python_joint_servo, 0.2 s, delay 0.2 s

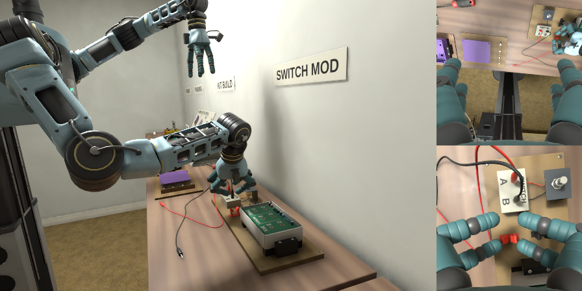R joints 21 29 -17 85 56 -85 25, 510 -214 74, 11 43 -90, 98 -20 2, 17, tips 19 -17 109, 19 16 109, -19 17 109, -19 -17 109. L joints 119 2 -102 55 -60 98 -38, 519 -5 436, 0 0 -100, 0 -100 0, 112, tips 19 66 131, 19 -66 131, -19 -66 131, -19 66 131. Torso joints 826. Base. Camera 235 -852 361, 35 91 -21, 92 -37 -7
right.servo_j([0.365, 0.505, -0.305, 1.486, 0.981, -1.486, 0.433])
right.gripper.move(0.017)
right.move_thumb(0.019, -0.017, 0.109)
right.move_index(0.019, 0.016, 0.109)
right.move_middle(-0.019, 0.017, 0.109)
right.move_ring(-0.019, -0.017, 0.109)
left.servo_j([2.080, 0.032, -1.787, 0.962, -1.046, 1.709, -0.660])
left.gripper.move(0.112)
left.move_thumb(0.019, 0.066, 0.131)
left.move_index(0.019, -0.066, 0.131)
left.move_middle(-0.019, -0.066, 0.131)
left.move_ring(-0.019, 0.066, 0.131)
torso.move(0.826)
base.move(0.000, 0.000, 0.000)

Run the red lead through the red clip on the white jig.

right.servo_j([0.484, 0.479, -0.447, 1.435, 0.841, -1.580, 0.480])
right.move_index(0.019, 0.017, 0.109)
left.servo_j([2.080, 0.033, -1.787, 0.963, -1.046, 1.709, -0.659])
